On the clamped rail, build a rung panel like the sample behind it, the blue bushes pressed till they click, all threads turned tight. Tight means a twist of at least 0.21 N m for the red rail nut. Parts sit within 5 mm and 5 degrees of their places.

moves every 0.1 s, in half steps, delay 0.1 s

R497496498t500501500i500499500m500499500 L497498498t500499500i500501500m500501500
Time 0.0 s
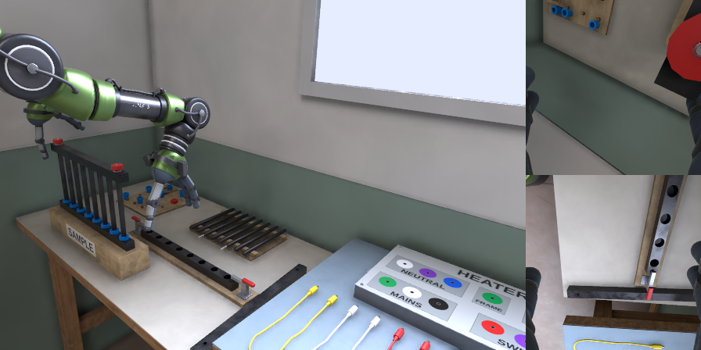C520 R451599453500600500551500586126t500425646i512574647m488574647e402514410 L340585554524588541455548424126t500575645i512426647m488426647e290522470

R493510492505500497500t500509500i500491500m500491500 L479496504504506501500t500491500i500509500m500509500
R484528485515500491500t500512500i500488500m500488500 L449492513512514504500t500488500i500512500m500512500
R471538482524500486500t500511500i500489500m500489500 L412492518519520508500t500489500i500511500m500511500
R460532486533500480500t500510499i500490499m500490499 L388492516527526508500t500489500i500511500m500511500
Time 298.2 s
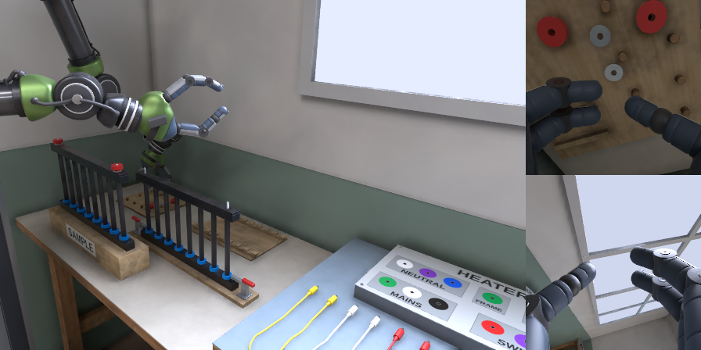C520 R480529432591475533476403491030t500476646i512523647m488523647e344521382 L402639592500600500408500461018t500518630i512483631m488483631e381541533

L500500497
R498510499e500510500 L500510497e498512499
R498526499e500526500 L498524499e498528499
R500542497e500542500 L498540499e498544499
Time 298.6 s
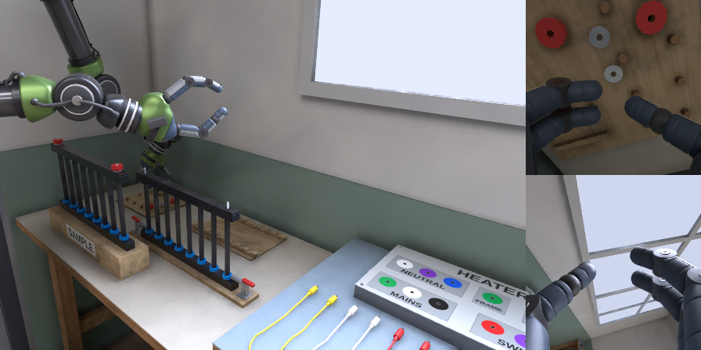C520 R480530432591475533476403491030t500476646i512523647m488523647e344521382 L402640591500600500408500461018t500518630i512483631m488483631e381541533

R500544497e500546500 L500544500e498548499
R500536497e500538500 L501536498e498540499
hold
hold
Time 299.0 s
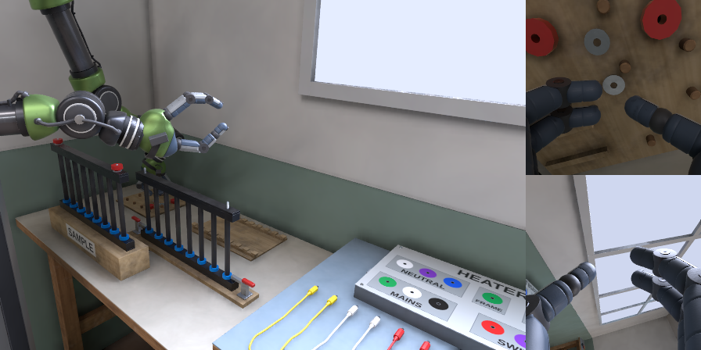C520 R480537431591475533476403491030t500476646i512523647m488523647e344529382 L402648591500600500408500461018t500518630i512483631m488483631e381549533

hold
hold
hold
L496512499498500499500
L494526498
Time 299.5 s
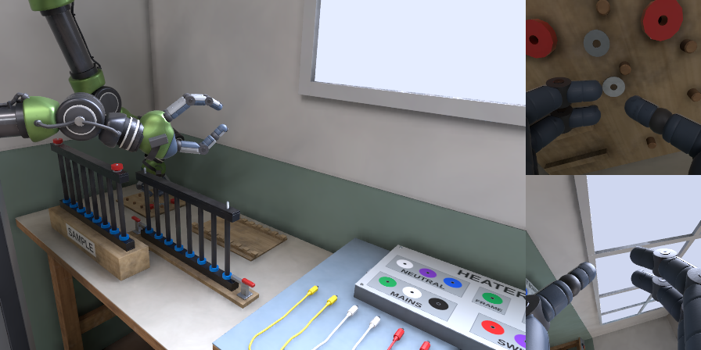C520 R480538431591475533476403491030t500476646i512523647m488523647e344530382 L402648591500600500408500461018t500518630i512483631m488483631e381549533

L494532498
L497528498
L498518499
hold
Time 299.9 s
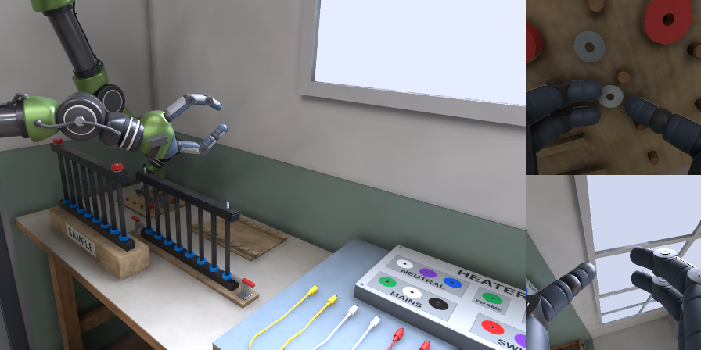C520 R480538432591475533476403492030t500476646i512523647m488523647e344530382 L402653591500600499408500461018t500518630i512483631m488483631e383548537

hold
Lt500501500
hold
Lt500496500i500504500m500504500
Li500505500m500505500
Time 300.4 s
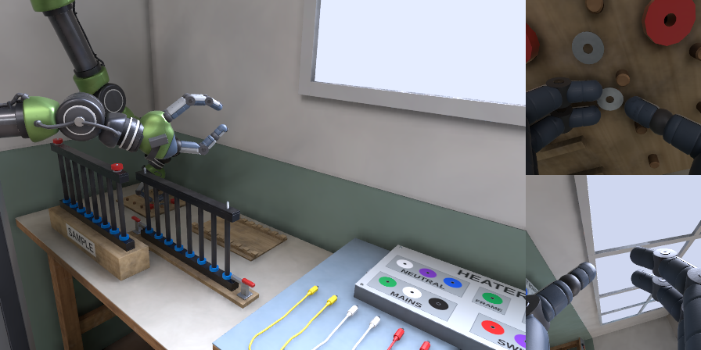C520 R480538431591475533476403491030t500476646i512523647m488523647e344530382 L401654591500600500408500461017t500518629i512483631m488483631e383548538

Li500505500m500505500
Lt500500501i500501500m500501500
Lt500498499i500502499m500501499
Lt500496498i500503498m500503498
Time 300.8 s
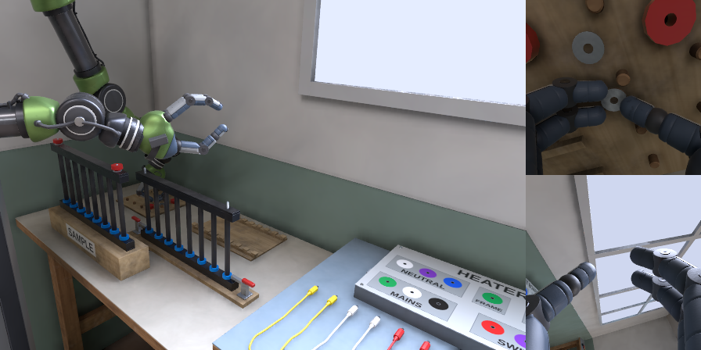C520 R480538431591475533476403491030t500476646i512523647m488523647e344530382 L401654591500600500408500461010t500514629i512487631m488487631e383548538

Lt500495498i500504498m500504498
hold
hold
hold
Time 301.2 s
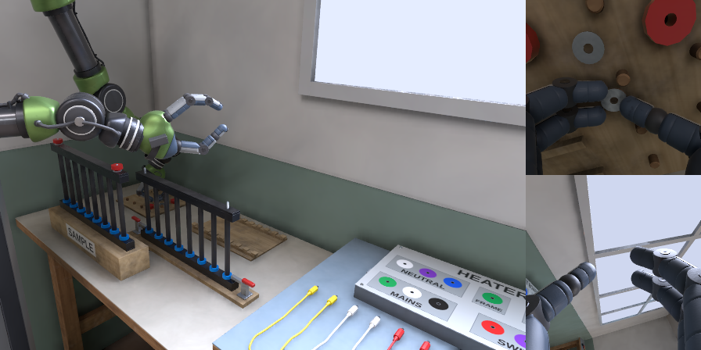C520 R480538431591475533476403491030t500476646i512523647m488523647e344530382 L401654591500600500408500461009t500514629i512487631m488487630e383548537

hold
L498502499
hold
hold
hold
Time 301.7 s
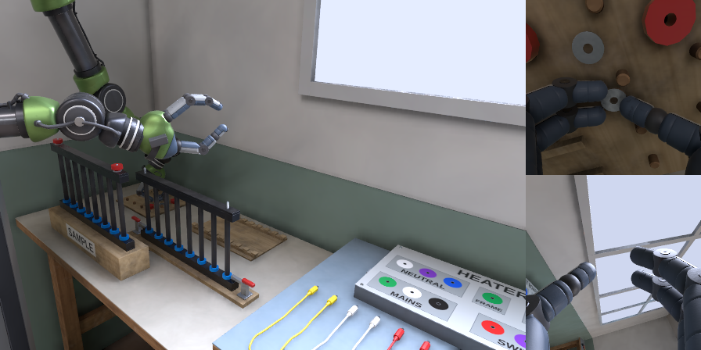C520 R480538431591475533476403491030t500476646i512523647m488523647e344530382 L401654591500600500408500461009t500514629i512487631m488487631e383548538

L501500498
hold
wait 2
L501470498501500498500
L508440496502498497500
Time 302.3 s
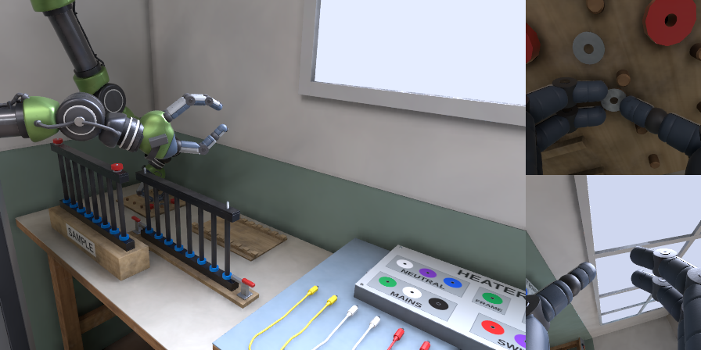C520 R480538431591475533476403491030t500476646i512523647m488523647e344530382 L402654591500600500408500461009t500514629i512487631m488487631e383548538

L536428484505488489500
L569440468508478481500
L592456455509470477500
L604468445507466473500
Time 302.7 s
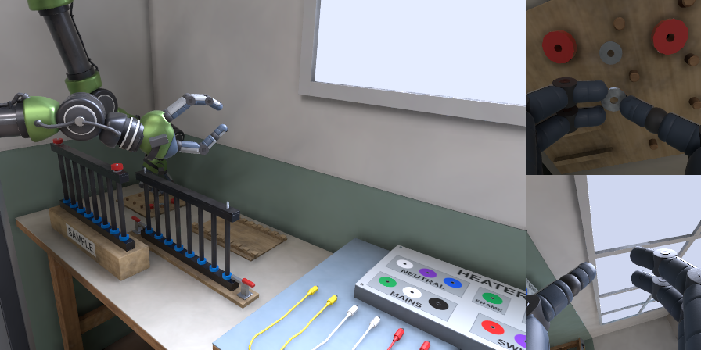C520 R480538431591475533476403491030t500476646i512523647m488523647e344530382 L408644589506600503411506455009t500514629i512487631m488487630e379551529

L605470437502464472500
L601470429498464472500
L596464421494464474500
L589460414490464476500
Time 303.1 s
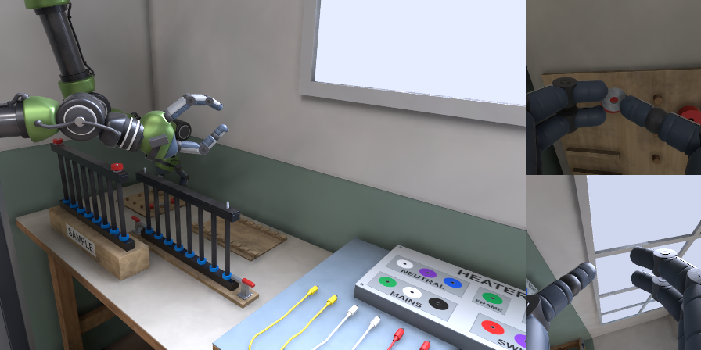C520 R480538431591475533476403491030t500476646i512523647m488523647e344530382 L427638579520598509424521438009t500514629i512487631m488487630e377553521

L581454408483466479500
L573452402479468481500
L563448395477470484500
L555446392476474486500
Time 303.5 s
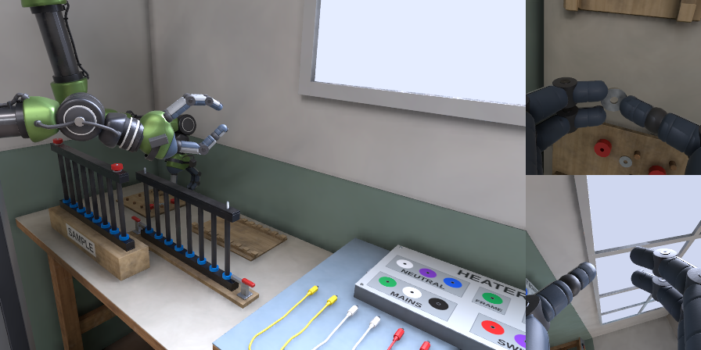C520 R480538431591475533476403491030t500476646i512523647m488523647e344530382 L442630562531595507443524422009t500514629i512487631m488487630e374554515

L549444391474476489500
L545444390471478492500
L543444389472482498500
L543444389475484504500
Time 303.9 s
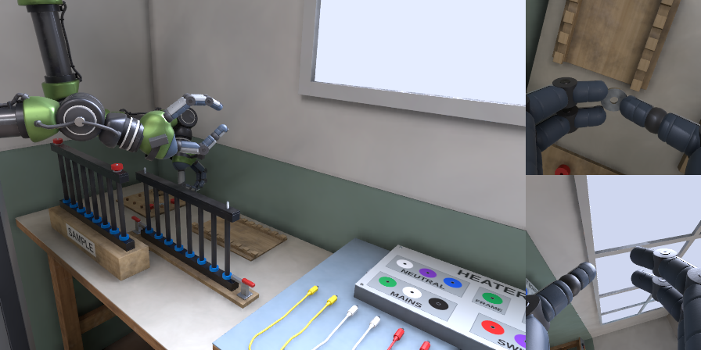C520 R480538431591475533476403491030t500476646i512523647m488523647e344530382 L452620543537593498457515411009t500514629i512487631m488487630e369554510

L548444389479486510500
L550446389483488515500
L552450387487490518500
L551454385492492521500
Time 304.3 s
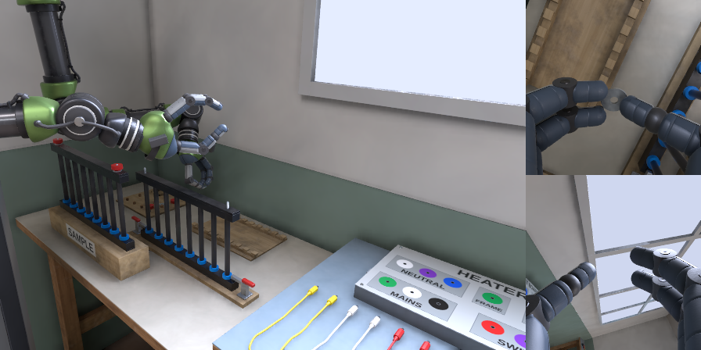C520 R480538431591475533476403491030t500476646i512523647m488523647e344530382 L460610523532594489466501406009t500514629i512487631m488487630e370554509

L554456384498492523500
L552458383501492523500
L551458382505492521500
L547458379508492520500
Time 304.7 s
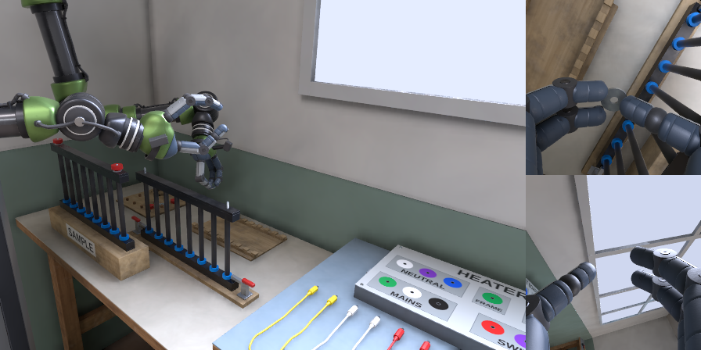C520 R480538431591475533476403491030t500476646i512523647m488523647e344530382 L469602502519598489471495404009t500514629i512487631m488487630e379553510

L540458379509492518500
L534456378509492516500
L522456377507492515500
L516458379508492513500
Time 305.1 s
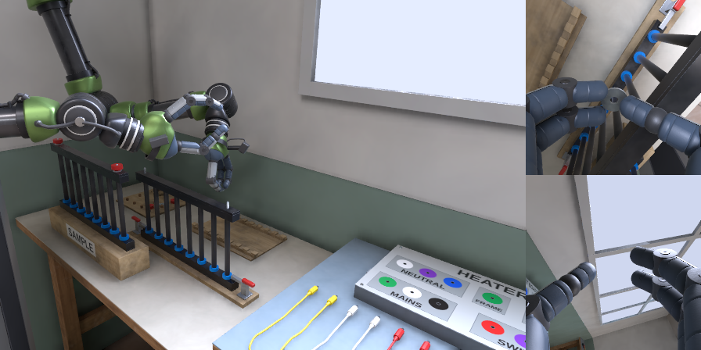C520 R480538431591475533476403491030t500476646i512523647m488523647e344530382 L477595481508600496476498403009t500514629i512487631m488487630e391551506

L507478402506494509500
L502496431503496507500
L498508464500498503500
L498504486
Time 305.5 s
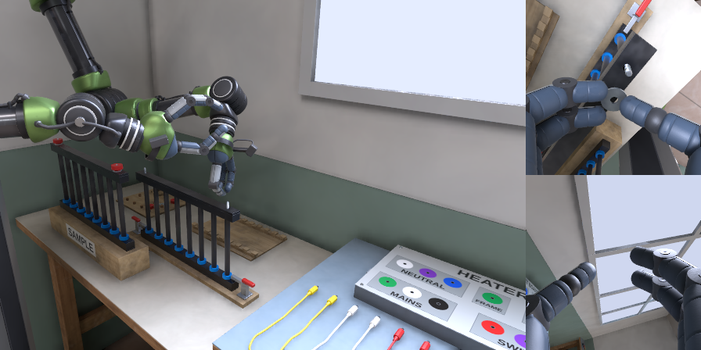C520 R480538431591475533476403491030t500476646i512523647m488523647e344530382 L479591462501600501480501402009t500514629i512487631m488487630e399548500

Lt500495497m500503499
hold
hold
hold
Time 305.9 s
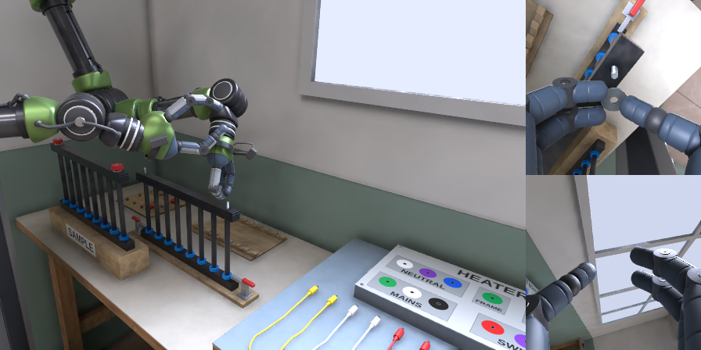C520 R480538431591475533476403491030t500476646i512523647m488523647e344530382 L479591460500600500481500402009t500514629i512487631m488487631e400548499

hold
hold
L496498502
hold
hold
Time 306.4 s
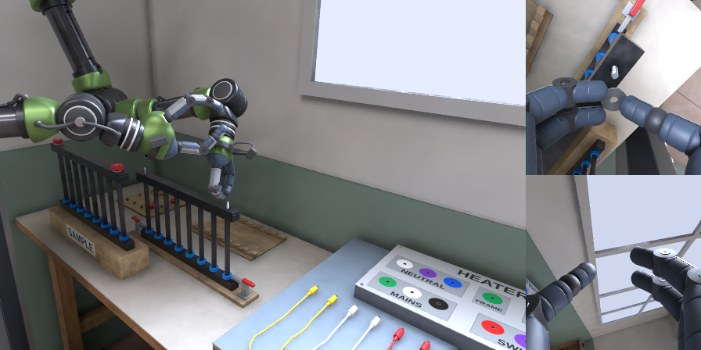C520 R480538431591475533476403491030t500476646i512523647m488523647e344530382 L479591460501600500481500402009t500514629i512487631m488487631e399548499

hold
L499500502
L503502500
L507502500
L510502500
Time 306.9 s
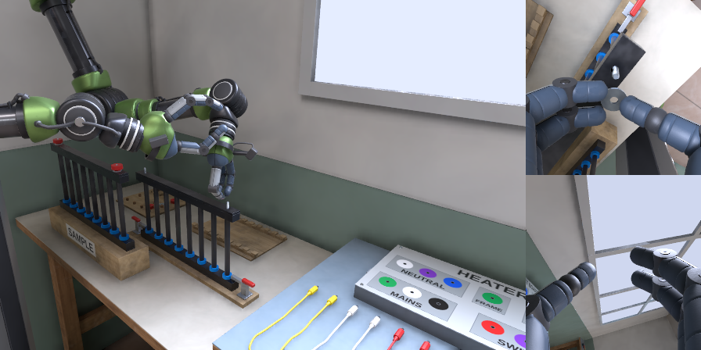C520 R480538431591475533476403491030t500476646i512523647m488523647e344530382 L479592460500600500481500402009t500514629i512487631m488487631e399548499

L510504500
L511506498499500502500
L511504498
L511502498
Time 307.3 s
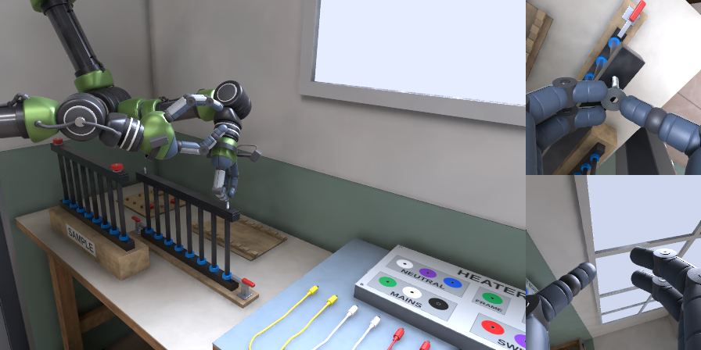C520 R480538431591475533476403491030t500476646i512523647m488523647e344530382 L482592460500600500481500402009t500514629i512487631m488487631e402547499

L506504499
L503506500
L497506500
L497506500
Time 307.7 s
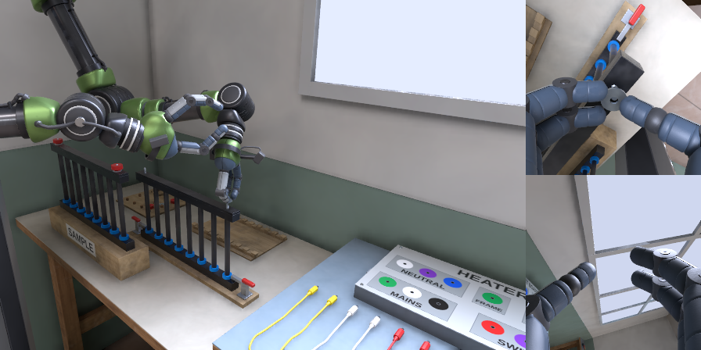C520 R480538431591475533476403491030t500476646i512523647m488523647e344530382 L483594460500600500481500402009t500514629i512487631m488487631e403546498

L497508500
L497510500
L497512500
L497514500
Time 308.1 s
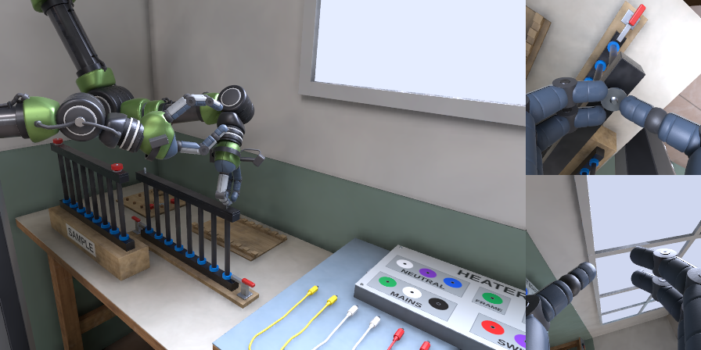C520 R480538431591475533476403491030t500476646i512523647m488523647e344530382 L483595460500600500481500402009t500514629i512487631m488487631e403546498

L497514500
L497512500
L499508502
hold
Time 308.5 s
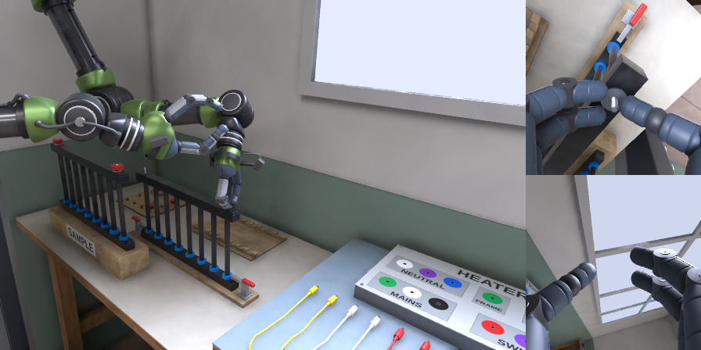C520 R480538431591475533476403491030t500476646i512523647m488523647e344530382 L483598460500600500481500402009t500514629i512487631m488487631e403546498

hold
L497500500
hold
hold
hold
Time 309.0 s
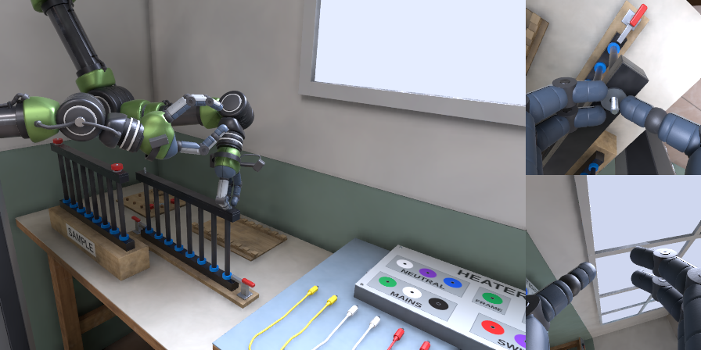C520 R480538431591475533476403491030t500476646i512523647m488523647e344530382 L483598460500600500481500402009t500514629i512487631m488487631e403546498

L497498500t500496497i500502499m500502499
Lt500499500i500501500m500501500
L497496500t500501500i500499500m500499500
L497494500t500503500i500498500m500498500
L497484500t500504500i500496500m500496500
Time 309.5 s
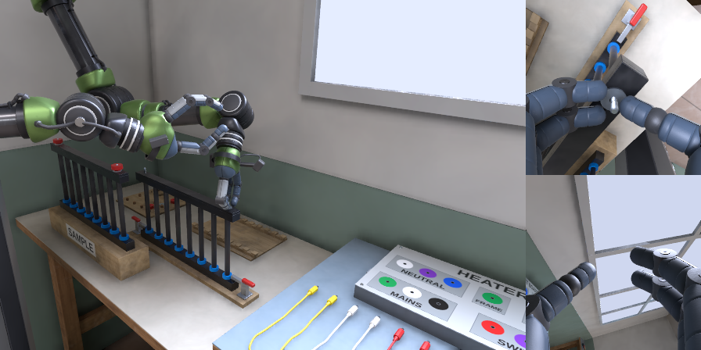C520 R480538431591475533476403491030t500476646i512523647m488523647e344530382 L483598460500600500481500402010t500514629i512487631m488487631e403546498

L499472502t500510500i500490500m500490500
L499464502t500510501i500490500m500490500
L499462502t500508500
L497472500t500504500
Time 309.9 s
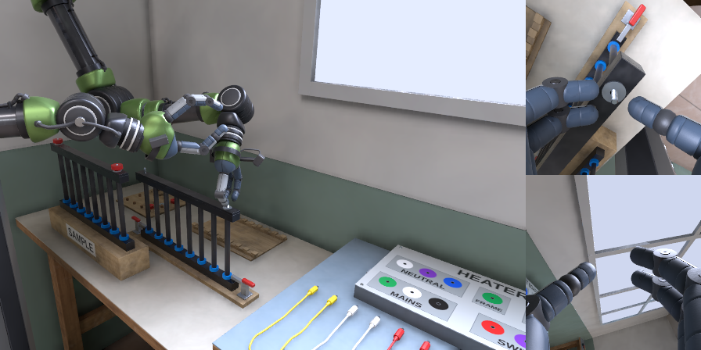C520 R480538431591475533476403491030t500476646i512523647m488523647e344530382 L483594460500600500481500402026t500522629i512479631m488479631e403546498

hold
hold
hold
Lm500499500
Lt500506506i500494505m500494505
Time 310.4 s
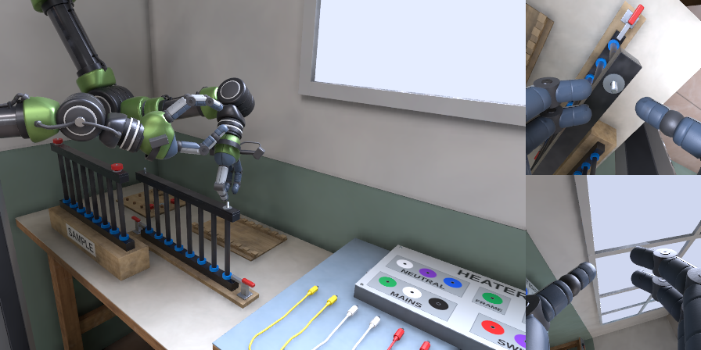C520 R480538431591475533476403491030t500476646i512523647m488523647e344530382 L483591460500600500481500402034t500526629i512475631m488475631e403546498

Lt500522515i500479514m500479514
Lt500538517i500462516m500462516
Lt500538510i500459509m500459509
Lm500472502
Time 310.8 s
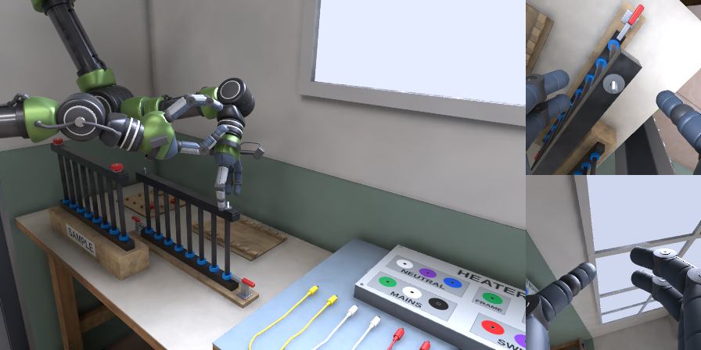C520 R480538431591475533476403491030t500476646i512523647m488523647e344530382 L483591460500600500481500402091t500555646i512447647m488447647e404546498

Lt500514499i500487499m500486499
hold
Lt500503499m500499500
L495500504
L481500528493494503500
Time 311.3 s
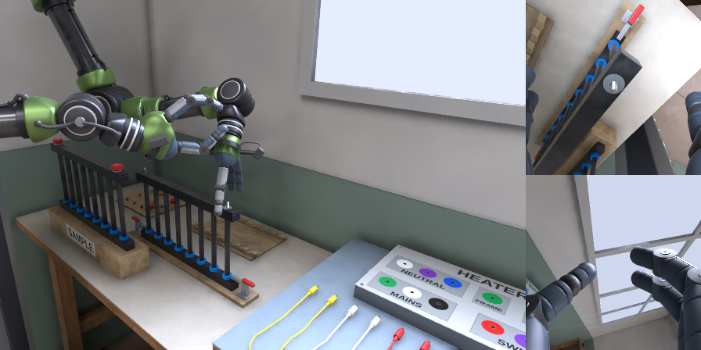C520 R480538431591475533476403491030t500476646i512523647m488523647e344530382 L483591460500600500481500402126t500575646i512426647m488426647e404546498

L463502557488488504500
L441504585481482506500
L429504602481478506500
L423502610479476505500
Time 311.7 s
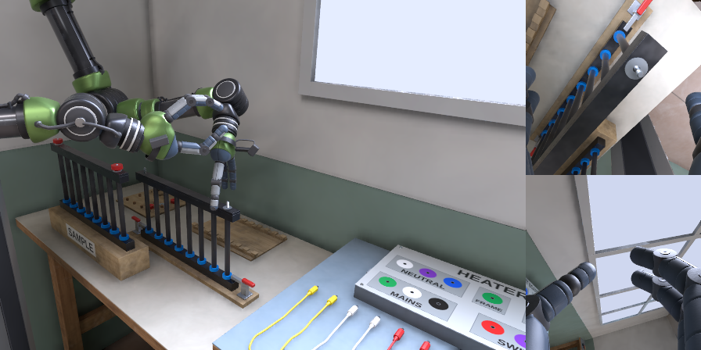C520 R480538431591475533476403491030t500476646i512523647m488523647e344530382 L478591468498600493487493401126t500575645i512426647m488426647e397549503

L423500610481476503500
L425500611484474501500
L431504613488472499500
L440510614492472497500
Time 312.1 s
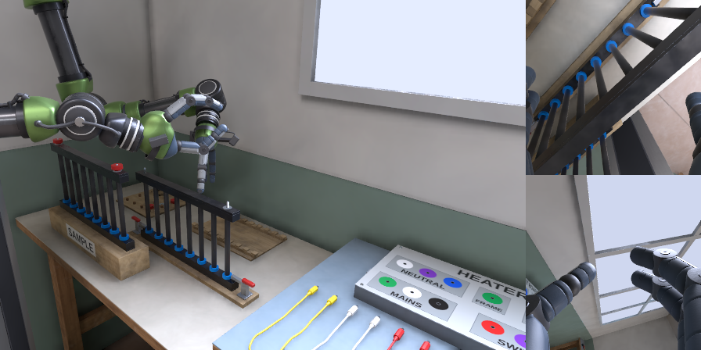C520 R480538431591475533476403491030t500476646i512523647m488523647e344530383 L464591488498598480502480402126t500575645i512426647m488426647e380553509

L448518617495472497500
L460526621501472496500
L469534622505472496500
L476540622509476497500
